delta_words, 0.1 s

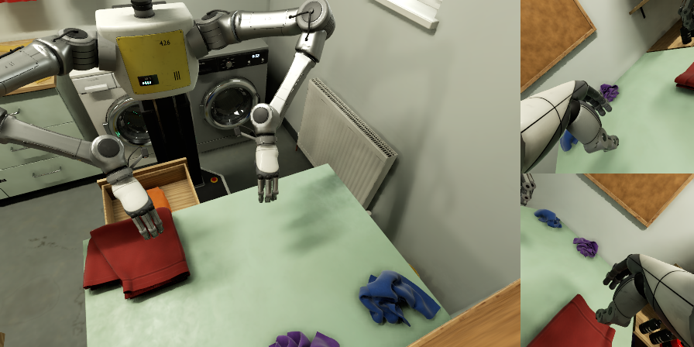R -274 715 425, 13 98 -16, 59 -21 -78, 49, tips 13 18 134, 25 84 135, 6 84 135, -12 84 131. L 40 715 551, 3 98 -20, -11 21 97, 49, tips 13 -18 134, 25 -83 136, 7 -84 135, -11 -84 131. Base. Camera 1748, 3 75 66, 100 -5 0

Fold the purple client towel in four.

R right 1 tipaway 0t500500500m500500500r500500500 L right 1 down 1 tipaway 0 open 1t500500500i500500500m500500500r500499500 B542544499
